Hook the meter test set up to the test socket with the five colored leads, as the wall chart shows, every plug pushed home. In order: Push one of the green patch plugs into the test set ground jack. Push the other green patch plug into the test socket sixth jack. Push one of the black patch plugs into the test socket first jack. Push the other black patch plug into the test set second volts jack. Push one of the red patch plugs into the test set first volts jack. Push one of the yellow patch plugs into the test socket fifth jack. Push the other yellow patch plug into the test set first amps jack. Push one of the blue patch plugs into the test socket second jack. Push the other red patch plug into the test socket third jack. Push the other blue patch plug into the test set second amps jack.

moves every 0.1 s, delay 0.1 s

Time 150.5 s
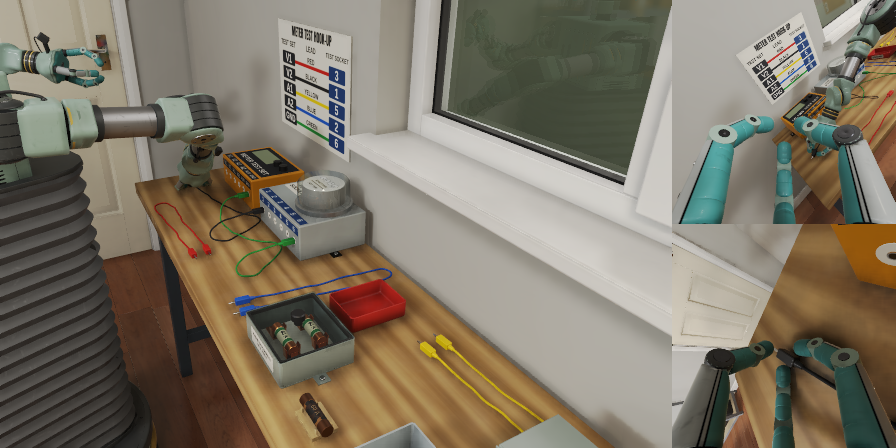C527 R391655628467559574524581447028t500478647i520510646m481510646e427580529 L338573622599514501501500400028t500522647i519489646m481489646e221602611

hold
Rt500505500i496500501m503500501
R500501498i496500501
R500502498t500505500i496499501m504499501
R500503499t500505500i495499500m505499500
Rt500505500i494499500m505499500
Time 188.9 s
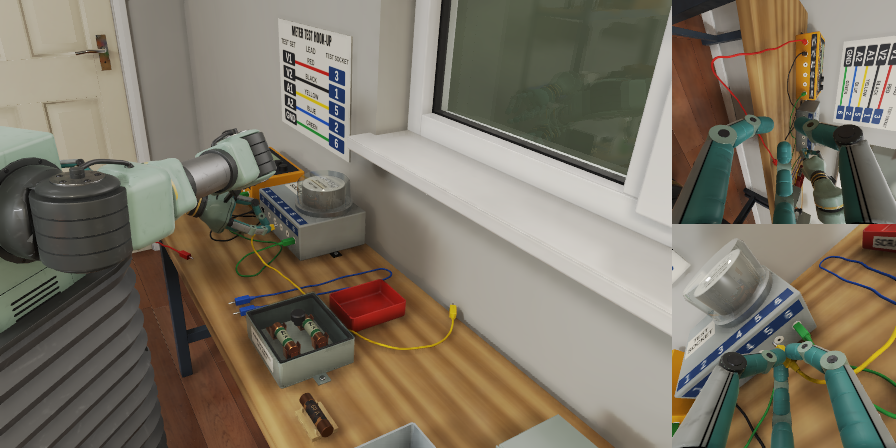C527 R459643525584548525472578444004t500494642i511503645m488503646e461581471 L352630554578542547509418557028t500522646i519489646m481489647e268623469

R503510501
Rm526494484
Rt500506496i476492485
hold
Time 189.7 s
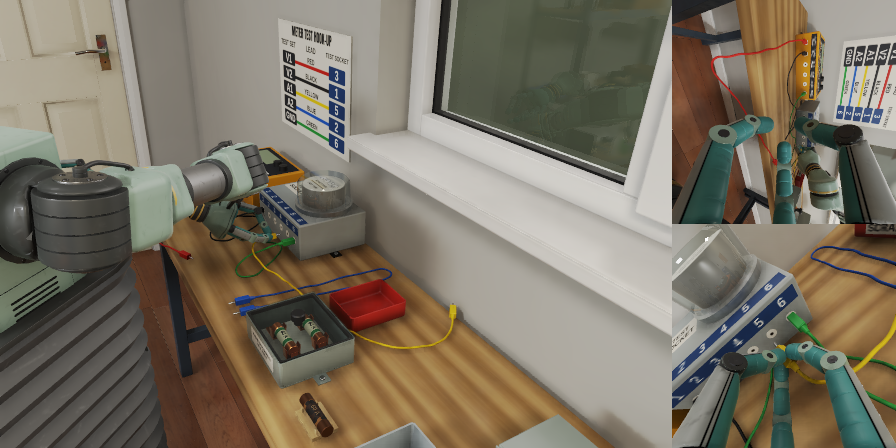C527 R461647527585550519467577445004t500494643i511504645m488503646e457587471 L353630554578542547509418557028t500522646i519489646m481489647e268623469

R510497504
R509499503
R508501502
R506502501
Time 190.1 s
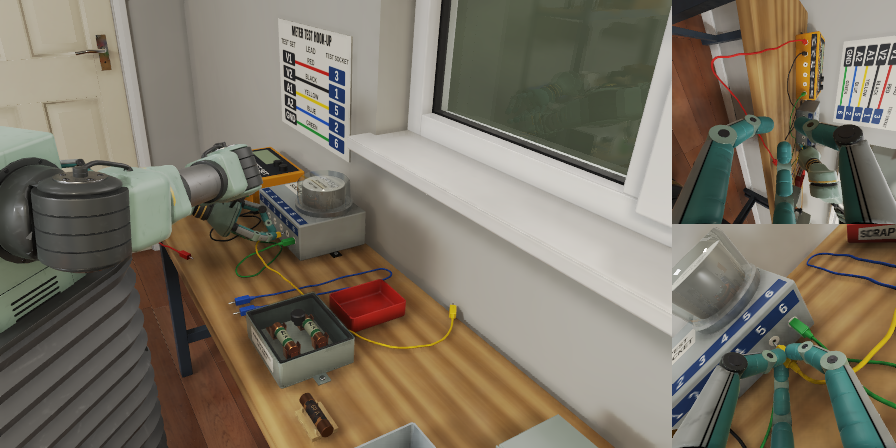C527 R463647528587548514466578448004t500494643i511504645m488503646e455588472 L353630554578542547509418557028t500522646i519489646m481489647e268623469

R506500501
R505498501
Rm529493481
Rt500506497
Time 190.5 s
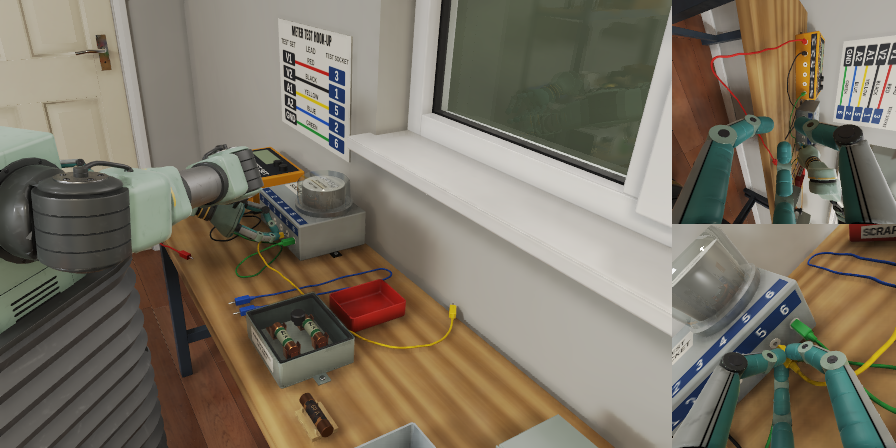C527 R464648528587548514465578448004t500494643i511504645m488503646e455589472 L353630554578542547509418557028t500522646i519489646m481489647e268623469

Ri474492484m528494482
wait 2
R503497500m529494481
R505497501
R507497503t500505497
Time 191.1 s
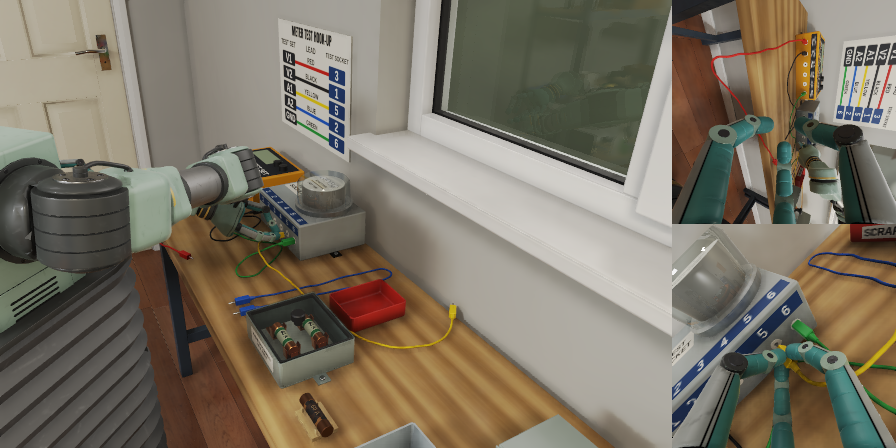C527 R465647529587548514465578448004t500494643i511504646m489503646e455589472 L353630554578542547509418557028t500522646i519489646m481489647e268623469

R509497503
R509498503i474492483
R510498503
R511498504
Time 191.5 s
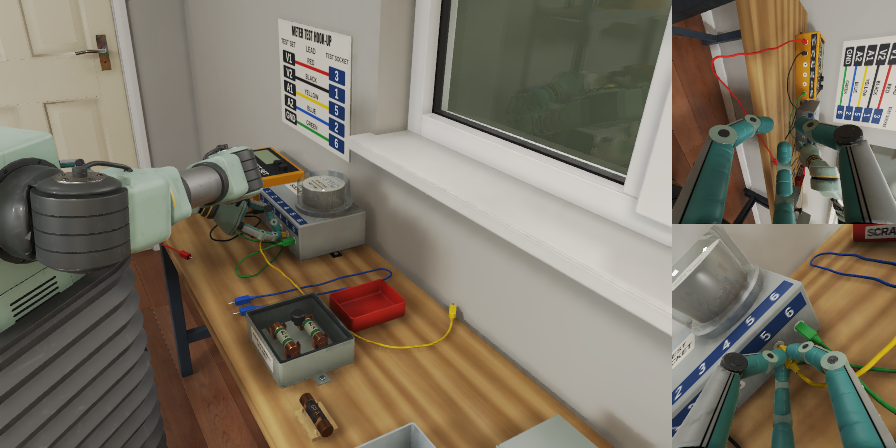C527 R466647530586548514465578448003t500495642i511505645m489504646e455589471 L352630554578542547509418557028t500522646i519489646m481489647e268623469

R512498504t500504498
hold
R510498502t500503499i473491483m528492481
Rt500502499
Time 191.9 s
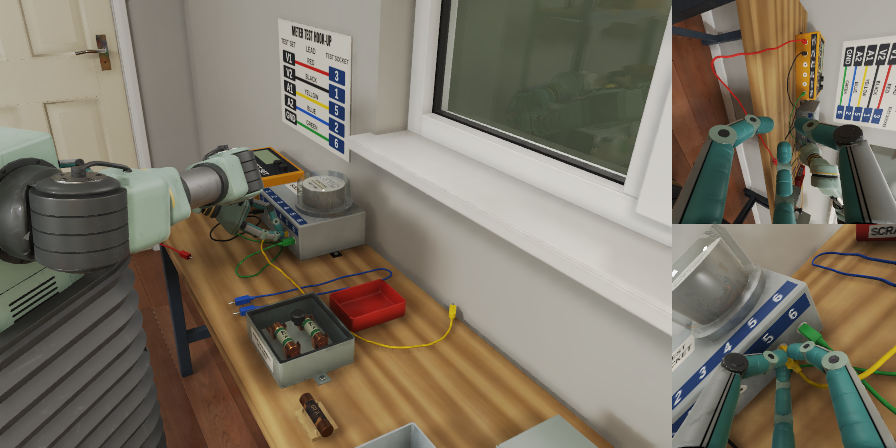C527 R467647530586549514465578448003t500496642i512505646m490505646e456589471 L352630554578542547509418557028t500522646i519489646m481489647e269623470

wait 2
R503498500t500501500i485495493m515495492
R499499499t500500501i499500500m501500500
R498499498t500498500i501501500m499501500
R497497498t500497500i501501500m498501500
R492486495501498502500t500496500i502501499m497501499
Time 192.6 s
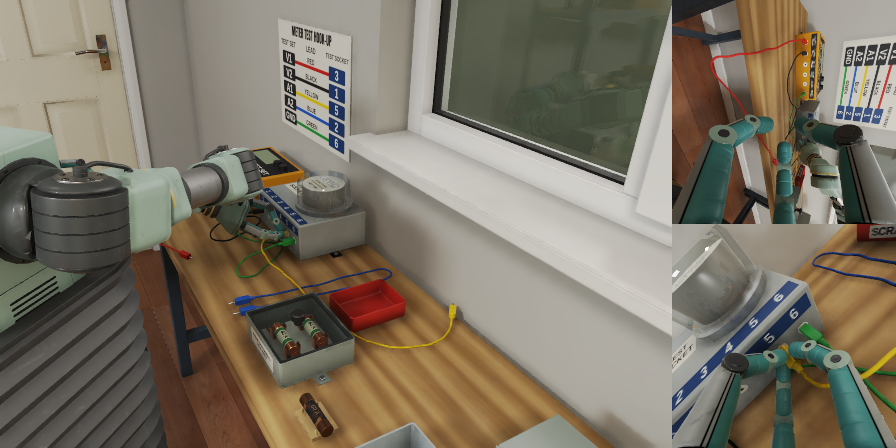C527 R467647531587548514465578448008t500494642i515506646m488506646e455589471 L353630554578542547509418557028t500522646i519489646m481489647e269623470

R487471491503496504500t500490502i506504500m493504500
R492457481505493507500t500488503i506505500m494504500
R504450469506492509500t500489503i503504501
R522454456507491509500t500493502m498502501
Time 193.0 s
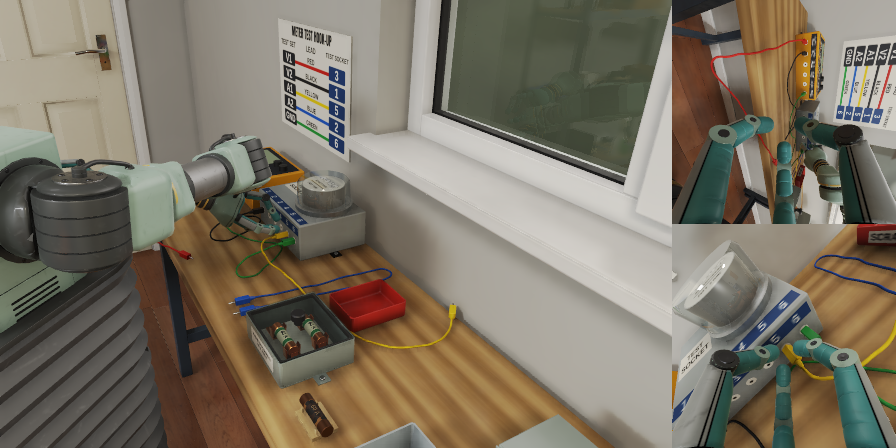C527 R464640529584551519465578449023t500484645i520510646m482510646e459584471 L353630554578542547509418557028t500522646i519489646m481489647e268623469

R536463448506492509500
R546475443506493508500t500498501
R551484441505494507500e574487446
R553490441504495506500e570498439
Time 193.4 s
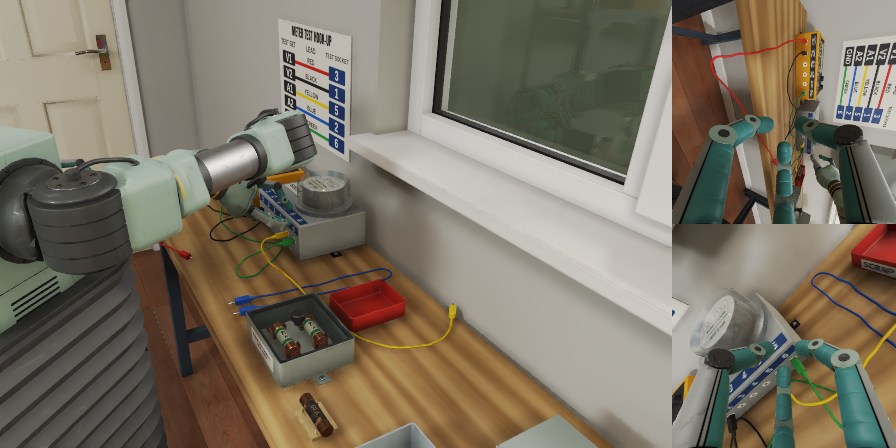C527 R473630515577556530462578451029t500478646i520511647m481511647e479570462 L353630554578542547509418557028t500522646i519489646m481489647e268623469

R554495442504496505500
R554498443504497505500
R555502443504497504500
R555503444504497504500
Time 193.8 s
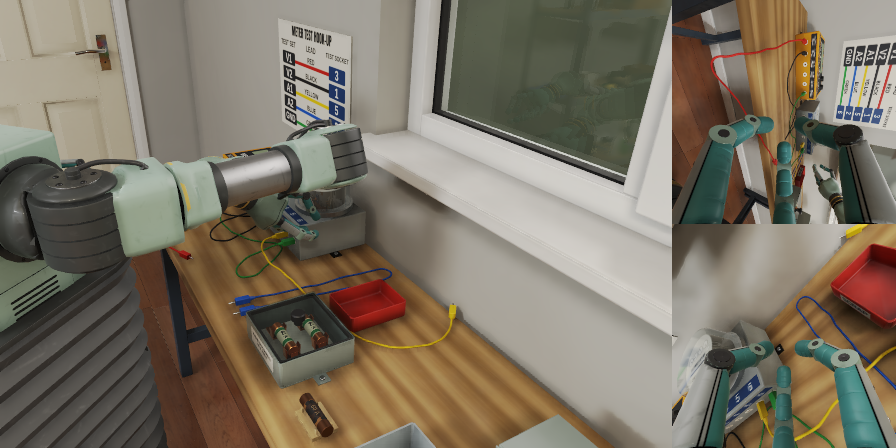C527 R491628496572559537460578452029t500478647i520511647m481511647e504571438 L353630554578542547509418557028t500522646i519489646m481489647e268622469

R556505445503497503500
R556507445503497503500
R556508446503497503500
R556510446504497503500
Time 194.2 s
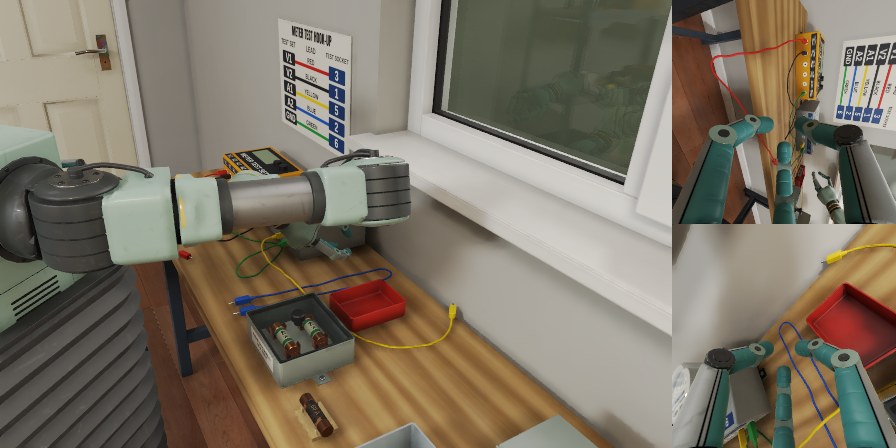C527 R506630483569561540458578453029t500478647i520511647m481511647e514573418 L353630554578542547509418557028t500522646i519489646m481489647e269622469

R556511447504497503500
R556512448504497503500
R556514448503497503500
R556515449503497503500
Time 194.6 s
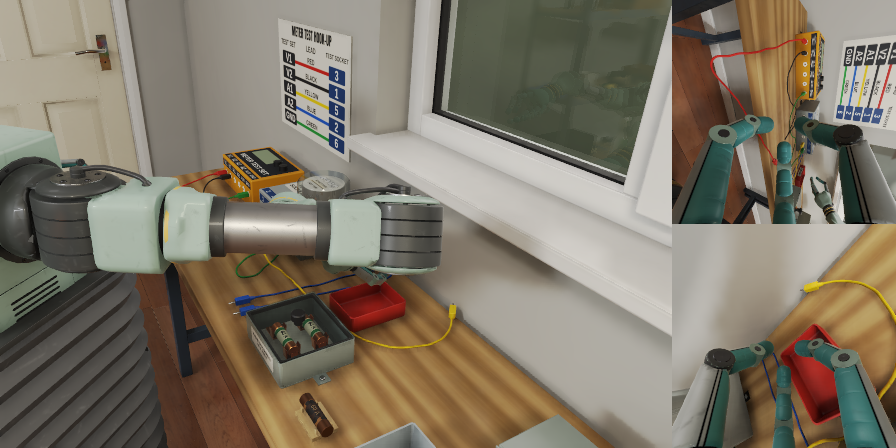C527 R524635466565561545457578455029t500478647i520511647m481511647e520574383 L353630554578542547509418557028t500522646i519489646m481489647e269622469

R557518450503496503500
R557522453504496504500
R554527457504495505500
R544531467503495506500
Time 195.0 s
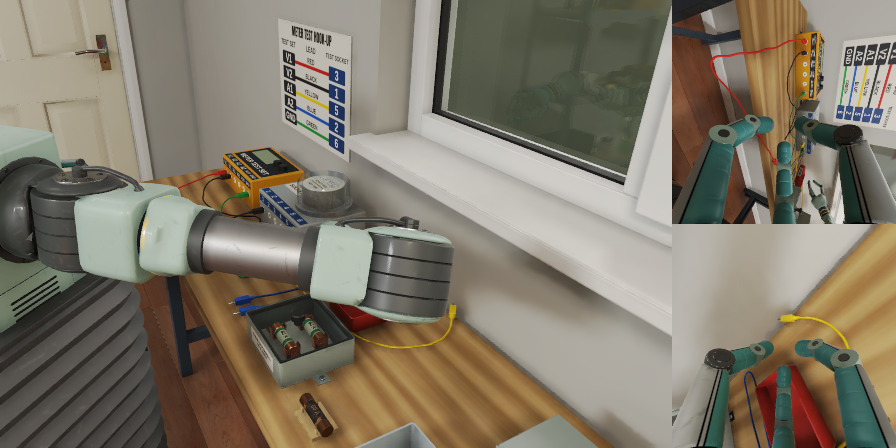C527 R539640453562562548456578456029t500478647i520511647m481511647e518573365 L353630554578542547509418557028t500522646i519489646m481489647e269622469

R531533477502495506500
R518526488
hold
R503506498501499501500
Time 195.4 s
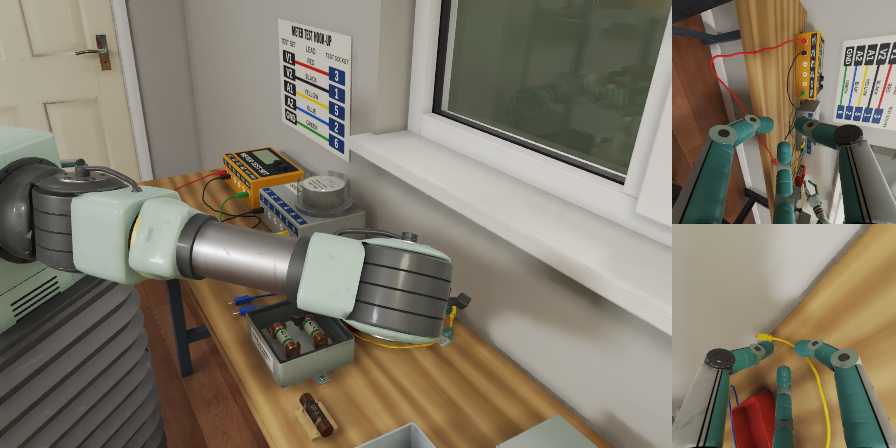C527 R549650447556564552453577456029t500478647i520511647m481511647e516573357 L353630554578542547509418557028t500522646i519489646m481489647e269622469

R500501499
hold
hold
hold
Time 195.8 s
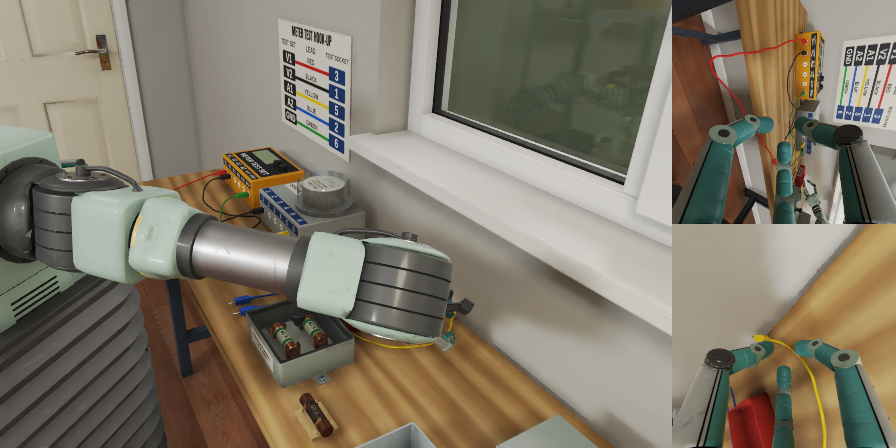C527 R549651446556564553453577456029t500478647i520511647m481511647e516573357 L353630554578542547509418557028t500522646i519489646m481489647e269622469

R499504500
R499509500
R498513500
R499513500
R499510499
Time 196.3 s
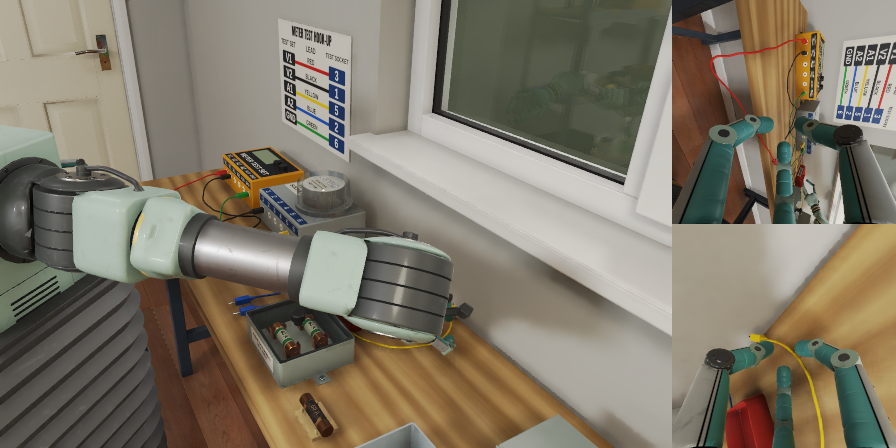C527 R549653447556564553453577456029t500478647i520511647m481511647e516573358 L353630554578542547509418557028t500522646i519489646m481489647e269622469

R499505499
hold
hold
Ri500502500m500502500
hold
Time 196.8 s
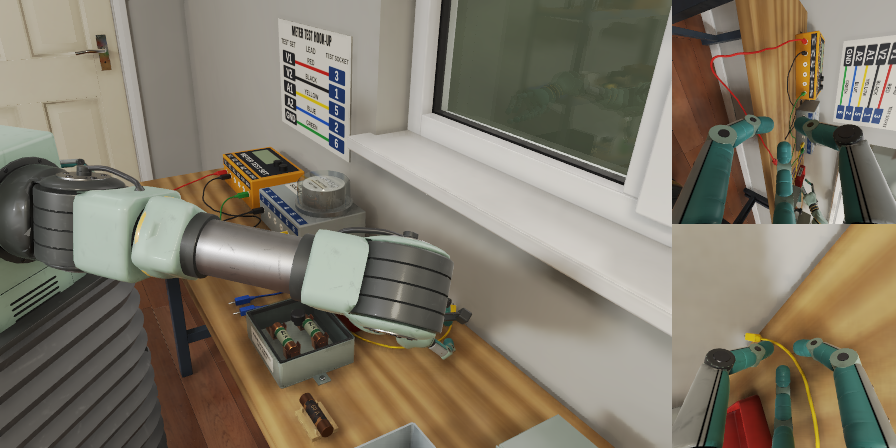C527 R549655447556564553453577456027t500478647i520509646m481509646e517574360 L353630554578542547509418557028t500522646i519489646m481489647e269622469

Rt500504500i496500500m504500500
Rt500509500i492497500m508497500
R500502499t500505498i493498498m507498498
R500502500t500512494i485493492m515492492
R500502500t500517491i478488486m522488486
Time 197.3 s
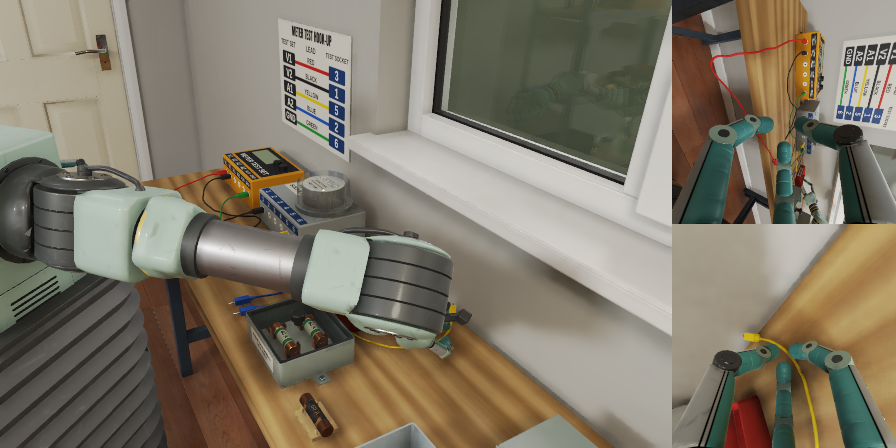C527 R549656447556564553453577456013t500485645i513507645m488507645e517574360 L353630554578542547509418557028t500522646i519489646m481489647e269622469

R499501500t500516493i481489488m519489488
R499502499t500508496i489494493m511494493
Rt500494504i506504505m493504505
R499501499t500495502i505503503m496503503
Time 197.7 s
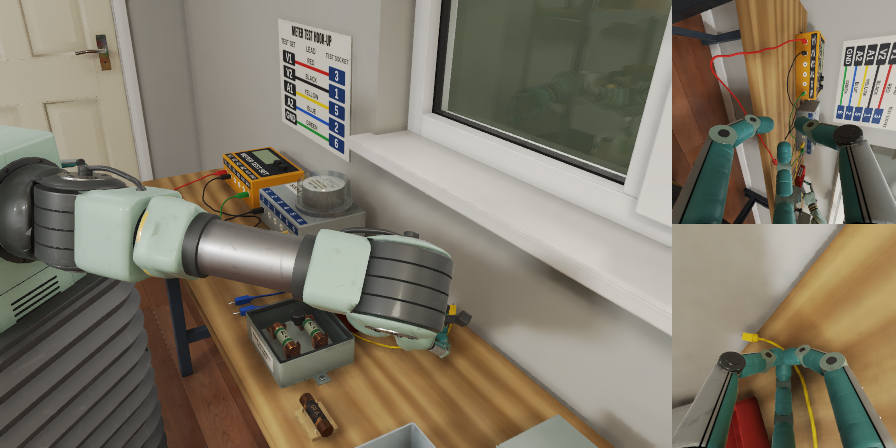C527 R549657447556564553453577456000t500491644i506503642m494503643e517574361 L353630554578542547509418557028t500522646i519489646m481489647e269622469

Rt500497503i505503504m496503504
R499501498t500502499i499500500m501500500
R497501490500499500500t500510495i490495494m510495494
R495501480500498500500t500517491i481491487m519491487
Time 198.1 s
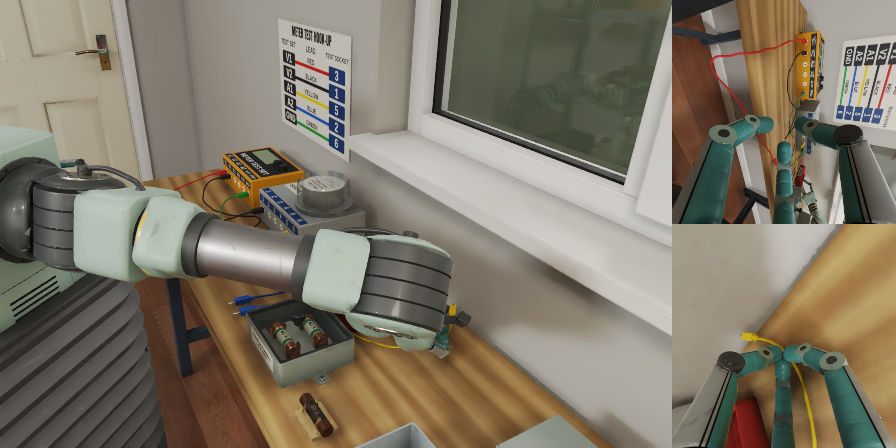C527 R549657446556564553453577456000t500491644i507502643m494502643e517574361 L353630554578542547509418557028t500522646i519489646m481489647e269622469

R494500472500497500500t500515492i482491488
R492499467500497500500m517492488
R492499466500496500500t500497503i506505504m494505504e489494471
R491499466t500502499i497500499m504500499e488494471
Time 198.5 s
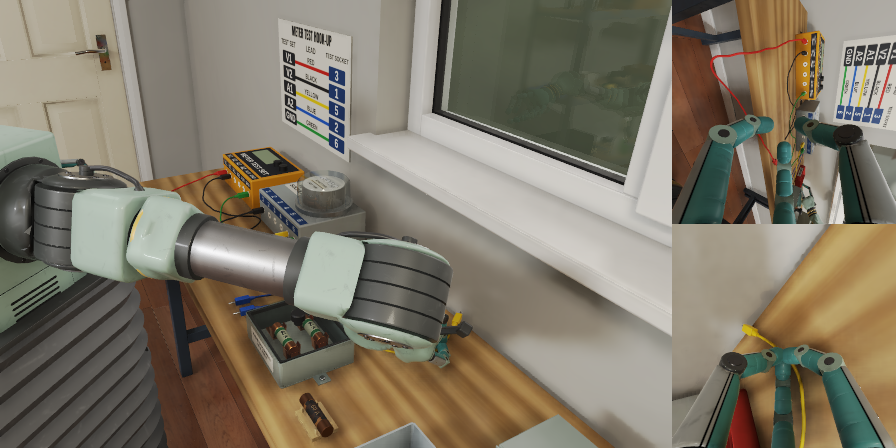C527 R547657438554564555455577455000t500491645i506502643m494502643e515572353 L353630554578542547509418557028t500522646i519489646m481489647e269622469

R491500467499497500500t500497501i504504503m496504503e487495472
R490500468499497500500t500499501i503503503e488494474
R490500469t500499501i504504504m497504503e487495475
R490501469500497500500i503505503m498505503
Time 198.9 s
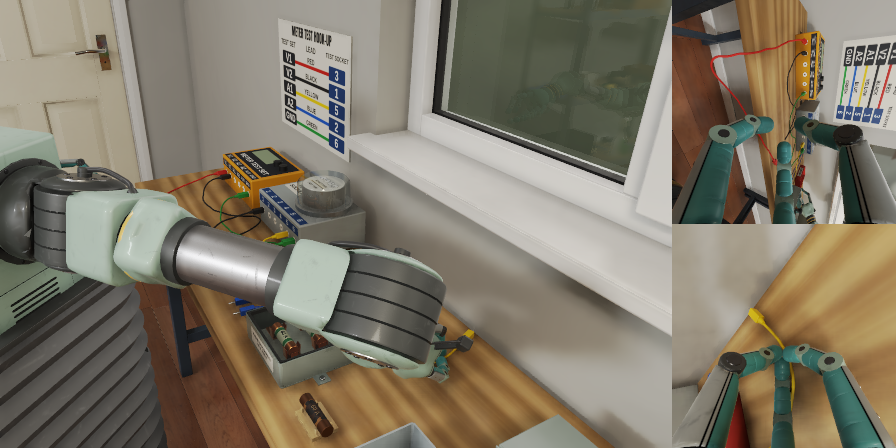C527 R544657429553564556457577453003t500489647i508502645m491502645e511571345 L353630554578542547509418557028t500522646i519489646m481489647e269622470

R490501469i503505503m498506503
R490501470500498501500i503506503
R492502477m499507502
R495502485i503507502m500508502
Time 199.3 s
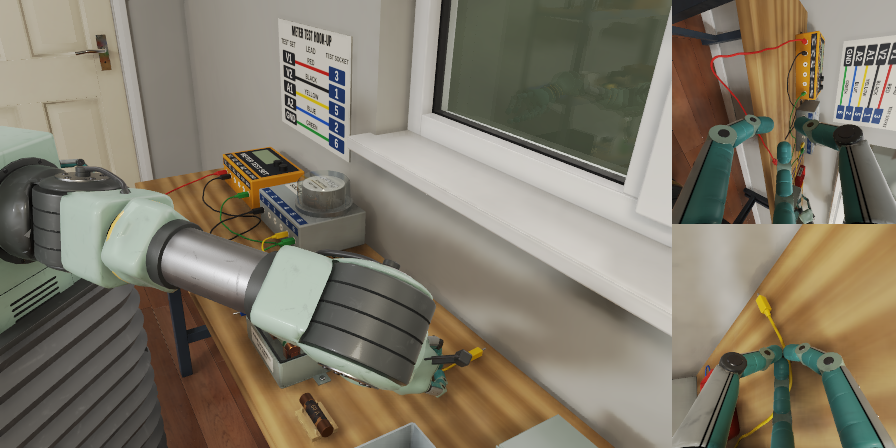C527 R542656422552564557458577452005t500489647i509503646m490502647e508570339 L353630554578542547509418557028t500522646i519489646m481489647e269623470

hold
Ri503508502m500508501
Rm501509501
Ri503508502
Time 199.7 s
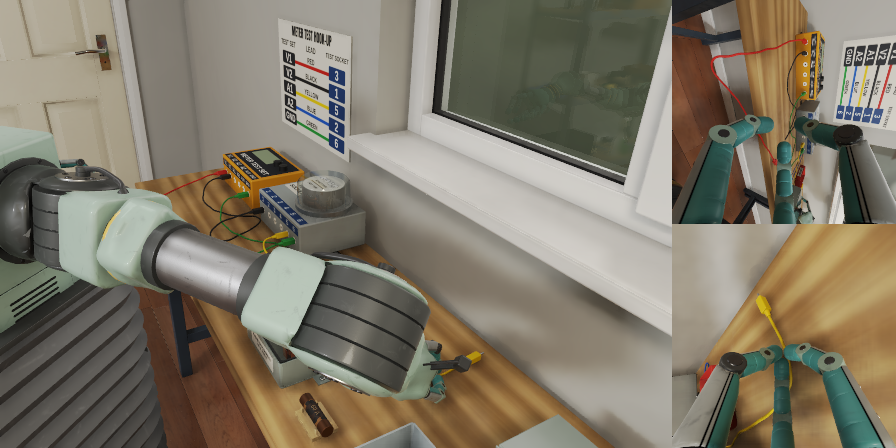C527 R541656420551564558458577452005t500489647i509503646m490503647e506569337 L353630554578542547509418557028t500522646i519489646m481489647e269623470

Ri503509502m501510501
Rt500493500i509512502m494513501
R500501497t500490500i514515502m489516501
R500500497i515516502m488517501
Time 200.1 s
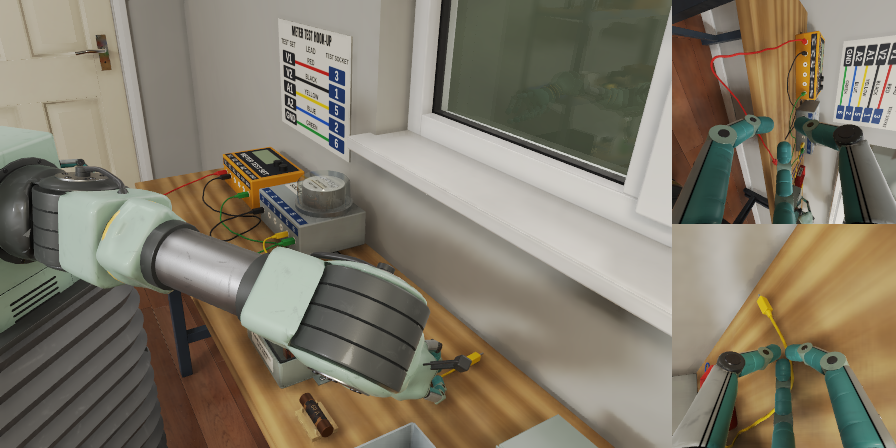C527 R541656420551564558458577452013t500483647i512506645m489506645e506569337 L353630554578542547509418557028t500522646i519489646m481489647e269623470

R499499497i515516503m488516502
R499499498i512514503m489515503
R499500498i510513503m490513503
R500500498m491512503
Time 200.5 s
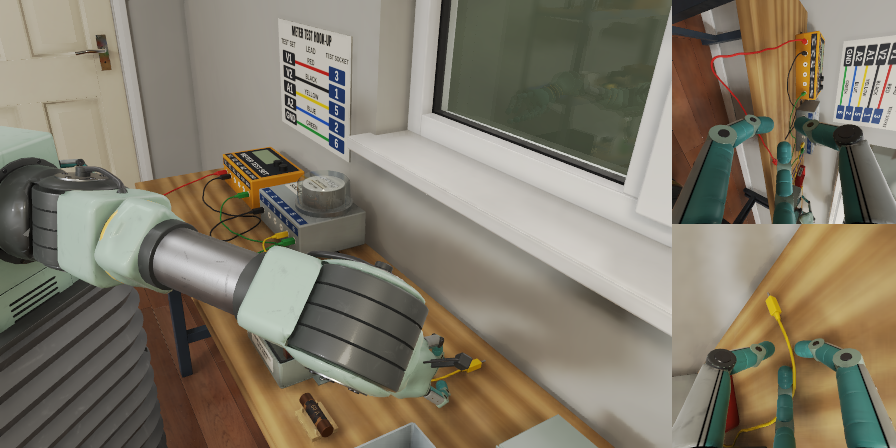C527 R541655420551564557458577452028t500479647i520512645m482512645e506568336 L353630554578542547509418557028t500522646i519489646m481489647e269623470

R500500498i507510503m492510503
R501496499i506509503m493509504
R506487501i505508503
R514481504501502500500i503507503m495507503
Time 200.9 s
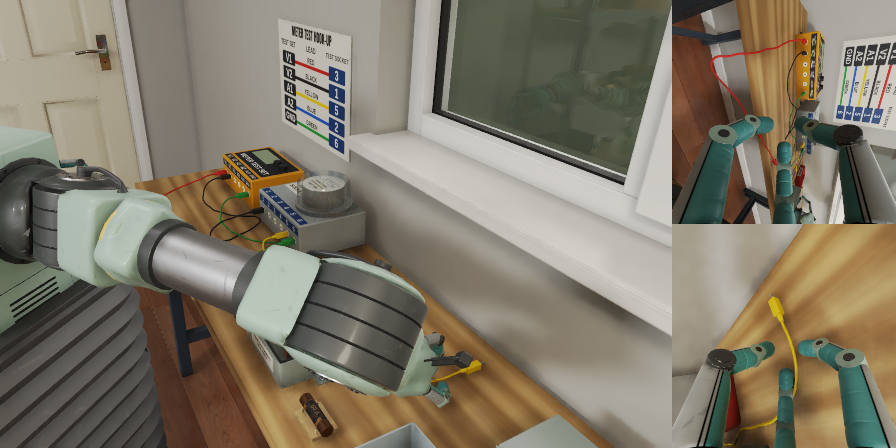C527 R541654420551564557457577452034t500479647i523515647m479516646e505567336 L353630554578542547509418557028t500522646i519489646m481489647e269623470

R526480509502508498500i502504502m497504502
R536482513503515496500i496495500m503495500
R542485516504520495500i494491498m506491498
R540488515504521495500i494492498m506491498
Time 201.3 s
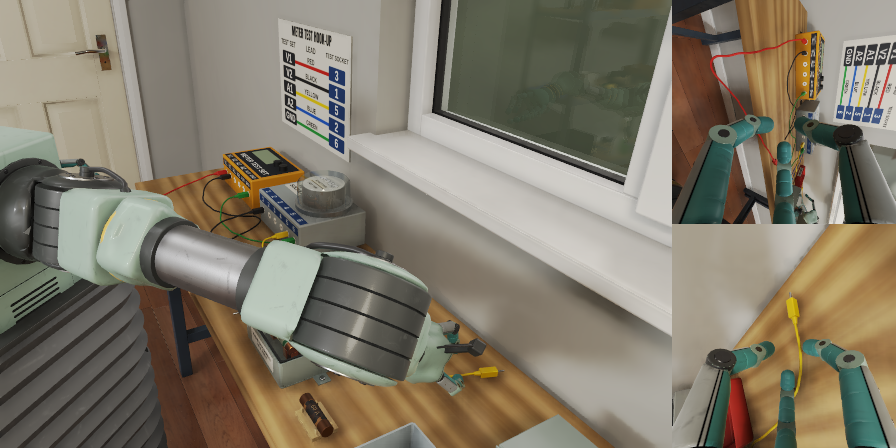C527 R550649422558562553454579458034t500479647i522516649m478516648e507567338 L353630554578542547509418557028t500522646i519489646m481489647e269623470

R528491511i496495498
R516494506
hold
hold
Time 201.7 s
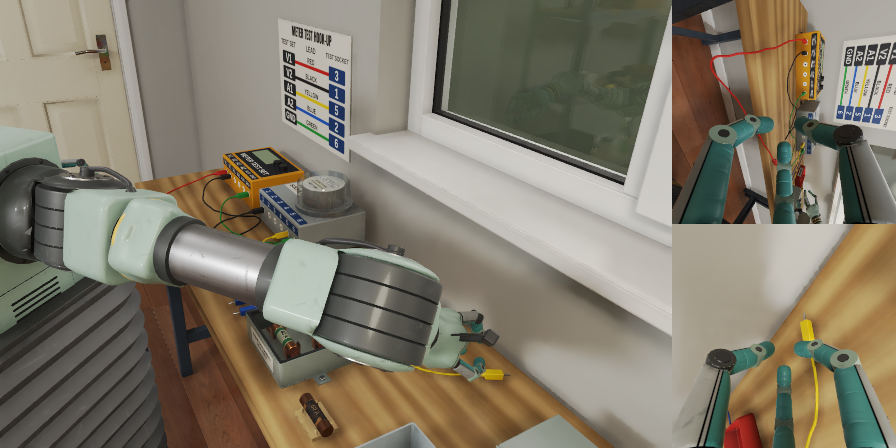C527 R558647425566559546452581466027t500479647i519511647m481511647e510568343 L353630554578542547509418557028t500522646i519489646m481489647e269623469

hold
hold
R501498494500506500500
R502497488500512500500
R505495479500519500500
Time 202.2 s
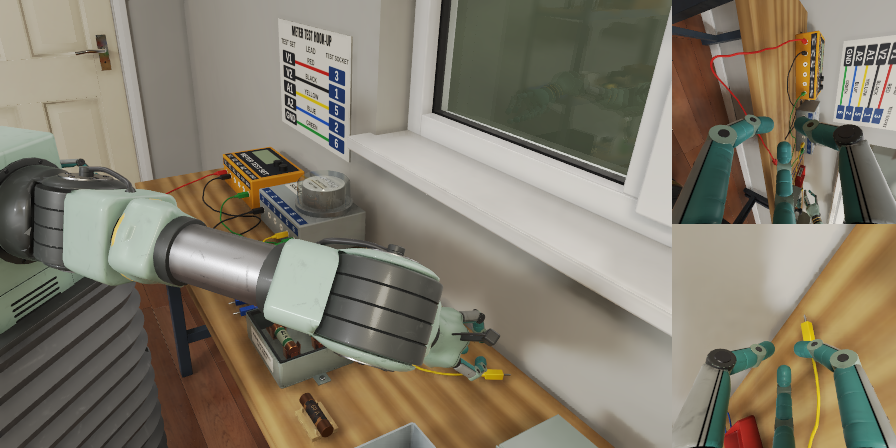C527 R558647425567559545451581467027t500479647i519511647m481511647e510569343 L353630554578542547509418557028t500522646i519489646m481489647e269623469

R507493474500523500500
R509496477500523500500
R509501484500520500500
R507503492
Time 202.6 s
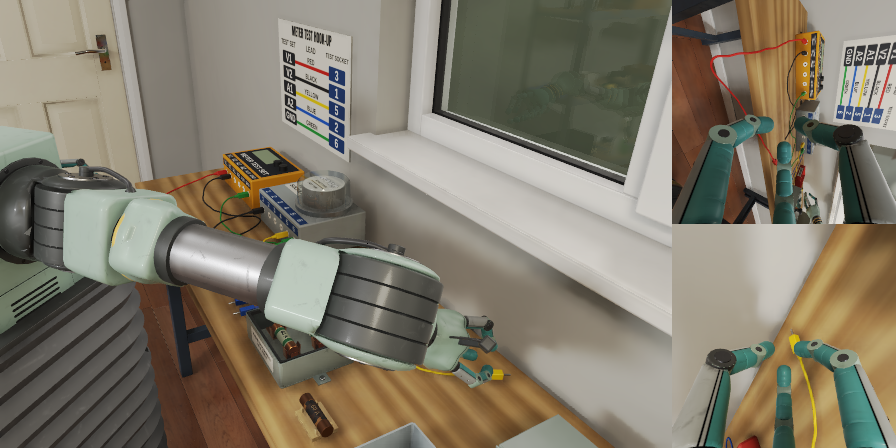C527 R561645418575559529445581479027t500479647i519511647m481511647e511569344 L353630554578542547509418557028t500522646i519489646m481489647e269623470

hold
hold
R500499498500502500500
hold
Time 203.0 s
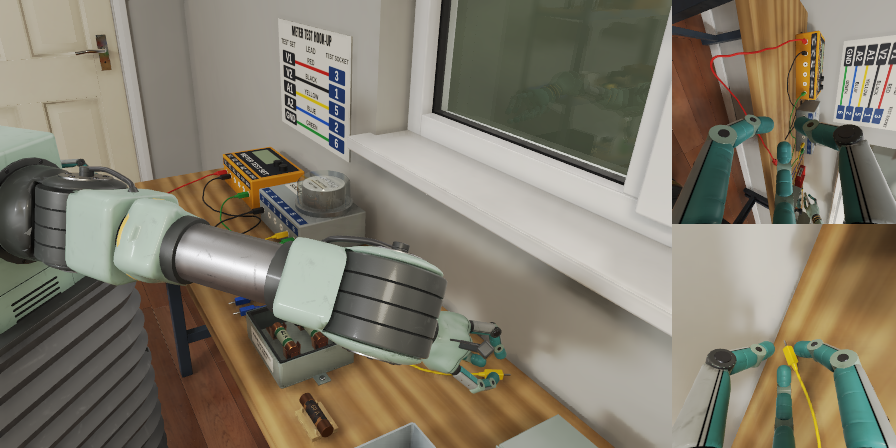C527 R562647416577559523443581483027t500479647i519511647m481511647e512570346 L353630554578542547509418557028t500522646i519489646m481489647e269623470

hold
hold
R503502509500498499500
R506506517500496499500
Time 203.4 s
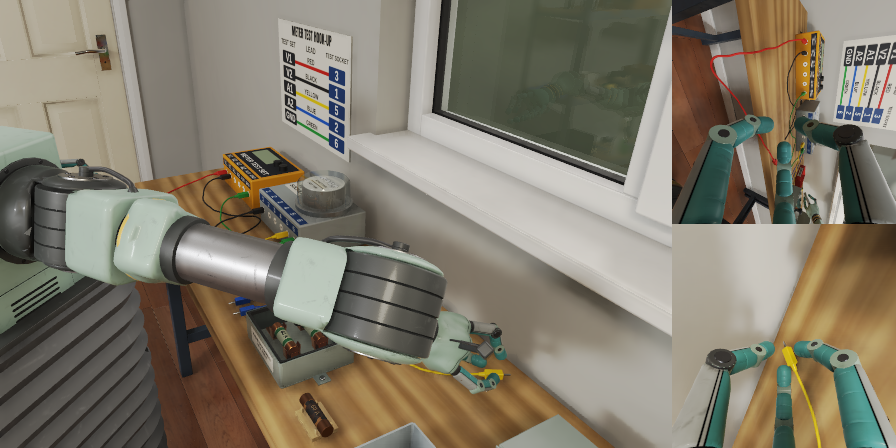C527 R563647416578559522443581484027t500479647i519511647m481511647e512570347 L353630554578542547509418557028t500522646i519489646m481489647e269623469

R508510521500494499500
R508513519500494500500
R506515512500495500500
R504516506
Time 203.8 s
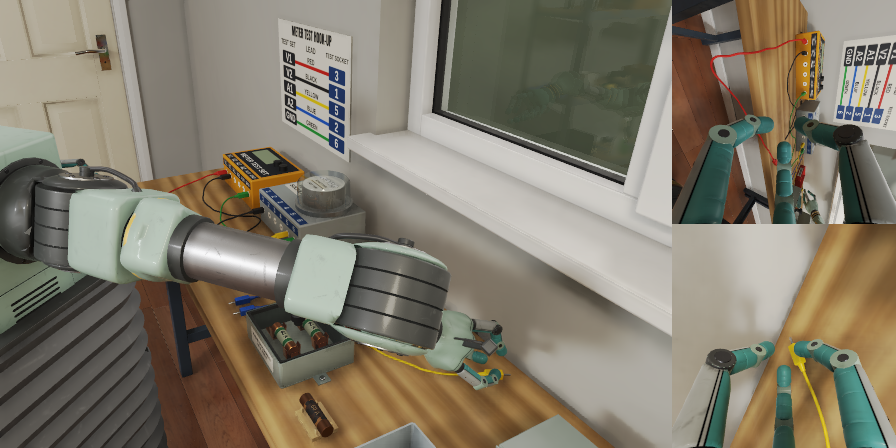C527 R565650422577559526445581481027t500479647i519511647m481511647e514572352 L353630554578542547509418557028t500522646i519489646m481489647e269623470

R502515501
R501513500
R500508499
hold
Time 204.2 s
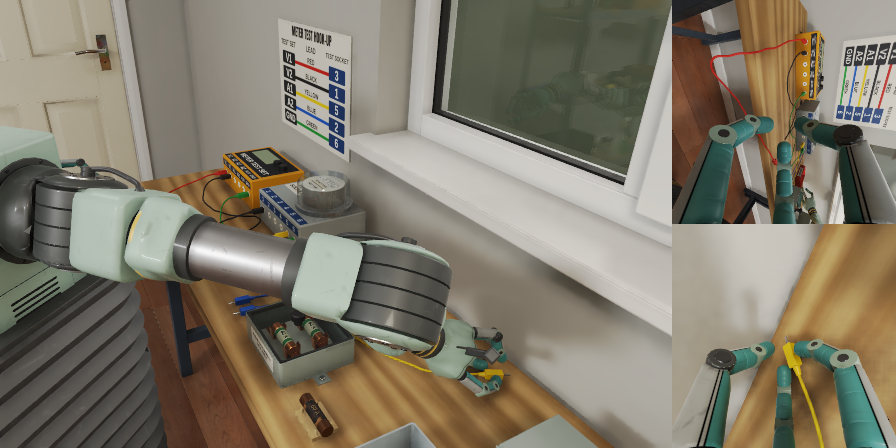C527 R566655423576559528445581480026t500479647i519511647m482510647e515573355 L353630554578542547509418557028t500522646i519489646m481489647e269623469

hold
hold
R500501499t500504500i496499500m504499500
R500502499t500505500m505499500
Rt500505500i496499500m505499500
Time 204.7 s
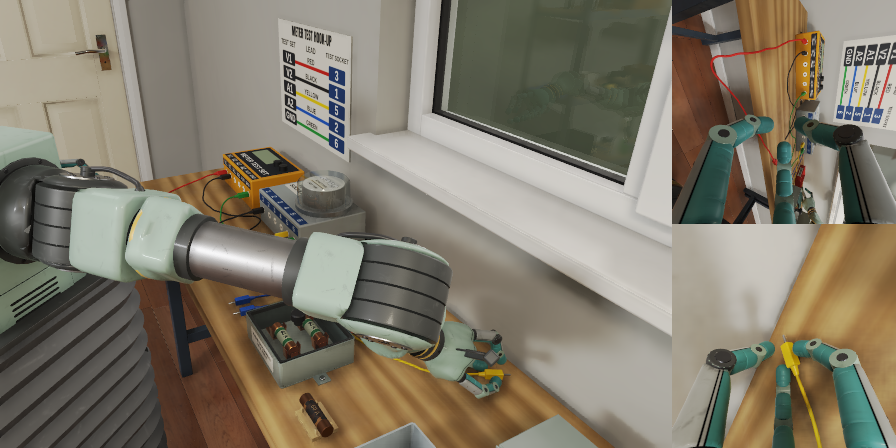C527 R566655423576558528445581480024t500480647i518509646m482509647e515573355 L353630554578542547509418557028t500522646i519489646m481489647e269623469

Rt500505500i496499500m505499500
R500501499t500505500i496499500m505499500
Rt500505500i500502500m500501500
Rt500503498i495499497m506498497
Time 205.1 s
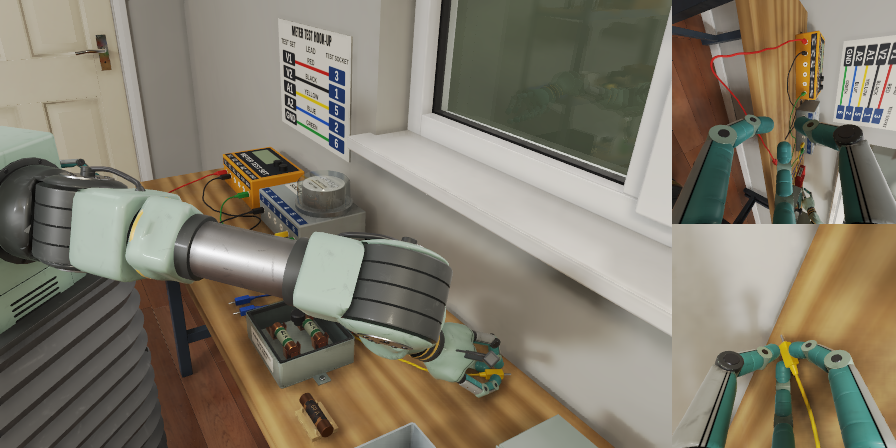C527 R566656423576559528445581480013t500487647i515506647m487506647e515573355 L353630554578542547509418557028t500522646i519489646m481489647e269623469

R499497500t500507495i487495493m513494493
R494485504t500512492i480491488m520490487
R487470510502499501500t500512493i478491487m521490486
R477455519503498501500t500509495
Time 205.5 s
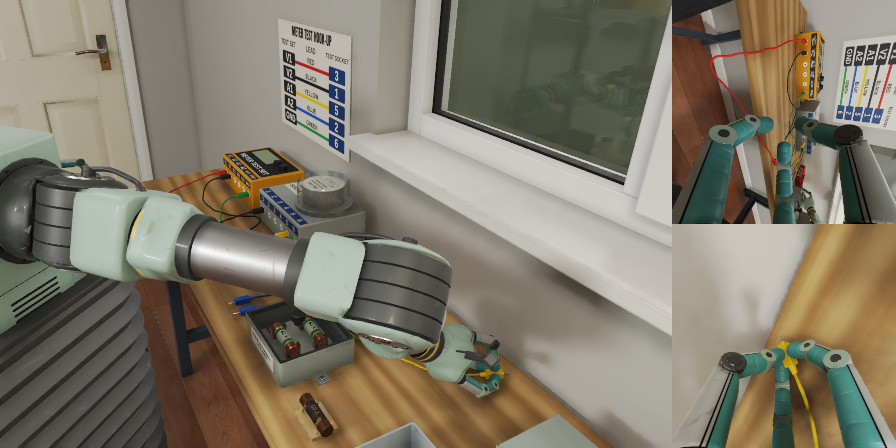C527 R565655423576559528445581480004t500494642i513504645m489502644e515572354 L353630554578542547509418557028t500522646i519489646m481489647e269623470

R468448527504497502500t500507496m519494488
R461446534504496502500m520494488
R457448539503496502500
R454452542503496502500
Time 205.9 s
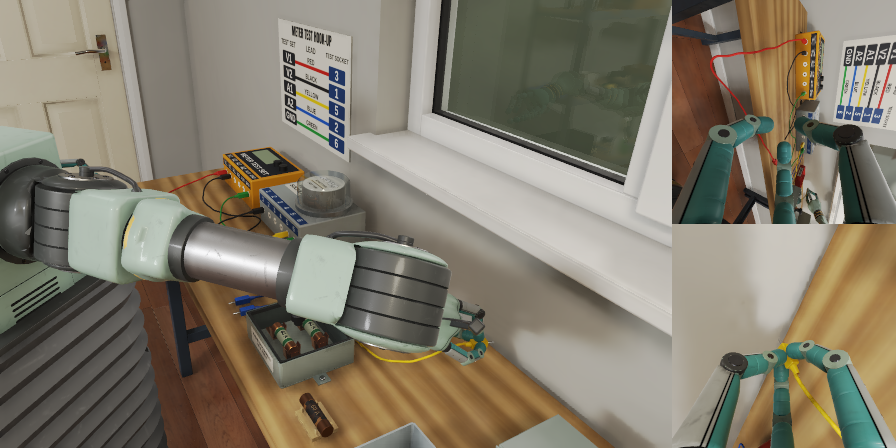C527 R557641431574559532444581481003t500495642i513504645m490502644e514570352 L353630554578542547509418557028t500522646i519489646m481489647e269623469

R451456545503496502500i478492486m520494488
R448461546503496502500m520495488
R447464548503496502500
R445469549503496502500t500506497e513503553 Le501500500
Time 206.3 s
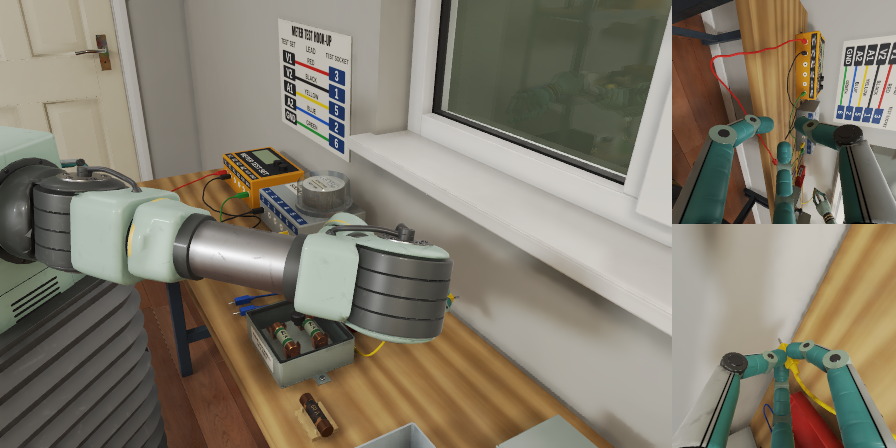C527 R542628445572560536443580482003t500495642i513504645m490503644e517572360 L353630554578542547509418557028t500522646i519489646m481489647e269623469

R444472550504496501500e513502562
R443476550504496501500e511500569
R443479550504496500500e508497575
R442483550504496501500i477492486m521496488
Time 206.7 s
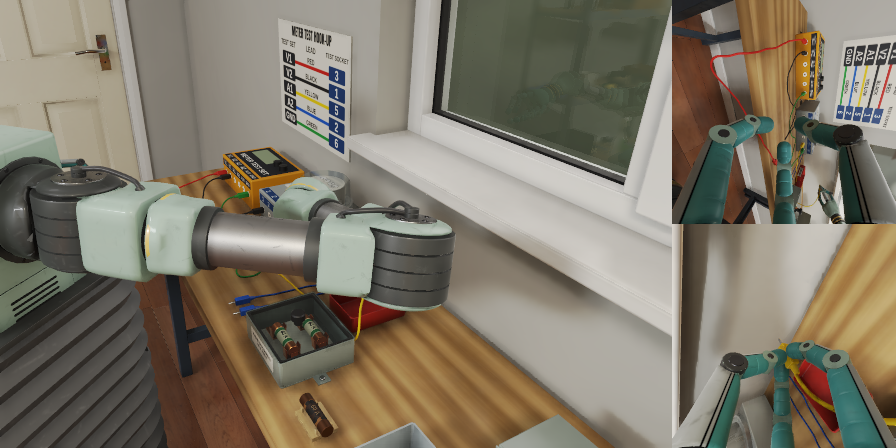C527 R528621458569559541442580482003t500495642i513504645m490503644e519572373 L353630554578542547509418557028t500522646i519489646m481489647e269622469

R441486551504496501500
R440489551505496501500
R440492551505497501500t500505497
R439495551505497501500
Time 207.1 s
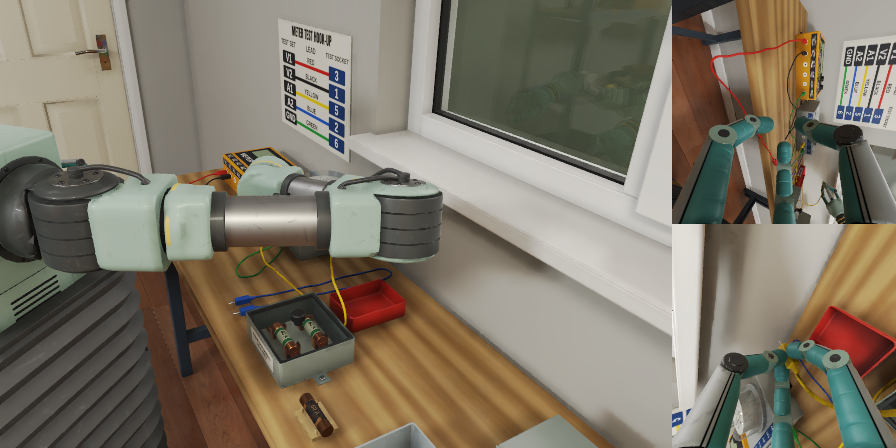C527 R511617473567558546442580483003t500495642i513504645m490503644e520572396 L353630554578542547509418557028t500522646i519489646m481489647e269622469

R439497551505497501500
R439500551506497501500
R439501550506497501500i476492485m521496488
R439503550507498502500
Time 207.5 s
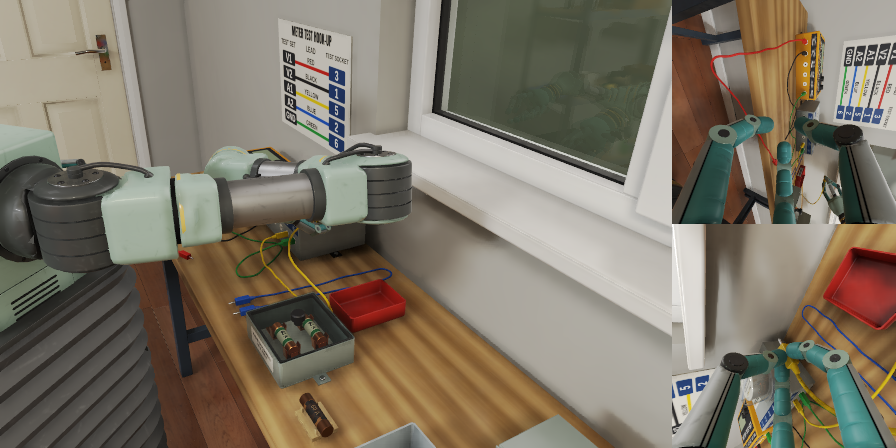C527 R494616489565557551442580485003t500495642i513504645m490503644e513572421 L353630554578542547509418557028t500522646i519489646m481489647e269622469

R439505550507498502500
R439507550507498503500
R439508549507498503500
R440510549507498503500m521497488
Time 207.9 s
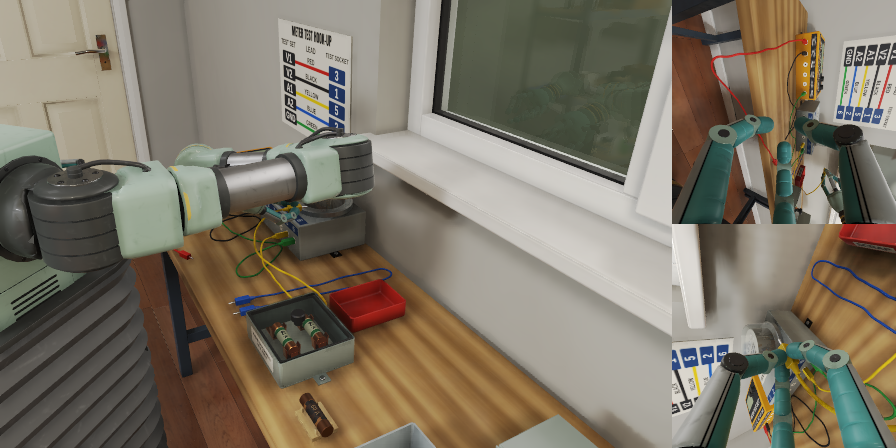C527 R474618506563554556440580490003t500495642i513504645m490503644e498573446 L353630554578542547509418557028t500522646i519489646m481489647e269622469

R440510549508498503500
R441512550508498504500t500504498
R443512549507497504500i475492484
R450512545506497504500
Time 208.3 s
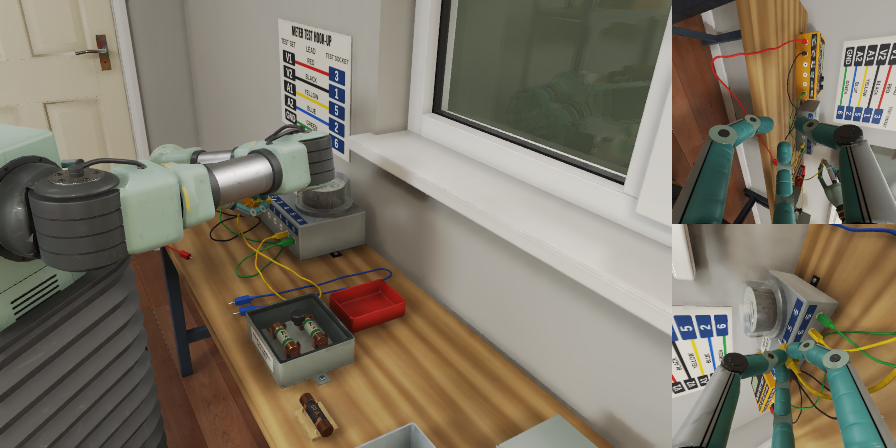C527 R456621521560552561438578495003t500495642i513504645m490503644e482578460 L353630554578542547509418557028t500522646i519489646m481489647e269622469

R459510538505498503500
R473507526
hold
hold
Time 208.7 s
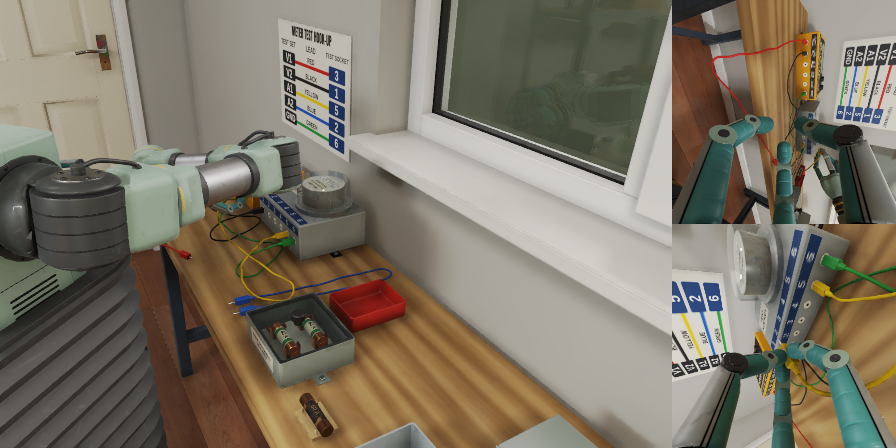C527 R444624532558550564436577497003t500495642i513504645m490503644e473582465 L352630554578542547509418557028t500522646i519489646m481489647e269622469

Rm522497488
Rt500503498i475493484
hold
hold
hold
